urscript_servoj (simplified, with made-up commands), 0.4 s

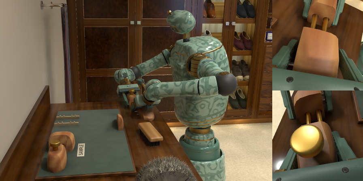R joints 75 6 -73 90 -103 59 -51, 429 196 17, -20 83 -51, 97 23 -1, 55. L joints 103 94 -102 124 -67 59 -80, 402 278 21, 18 -75 -64, -97 -25 3, 78. Torso joints 234. Base. Camera 599 1671 499, -12 -96 -27, -99 12 1
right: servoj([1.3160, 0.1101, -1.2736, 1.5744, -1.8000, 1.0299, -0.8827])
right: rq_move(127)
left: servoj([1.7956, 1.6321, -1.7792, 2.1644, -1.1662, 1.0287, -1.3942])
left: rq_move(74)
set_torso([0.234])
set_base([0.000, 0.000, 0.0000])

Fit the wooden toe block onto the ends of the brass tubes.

right: servoj([1.3147, 0.1084, -1.2741, 1.5735, -1.8006, 1.0280, -0.8837])
right: rq_move(150)
left: servoj([1.8622, 1.6495, -1.6463, 2.1803, -1.1851, 1.1842, -1.3113])
set_base([0.000, 0.000, 0.0002])
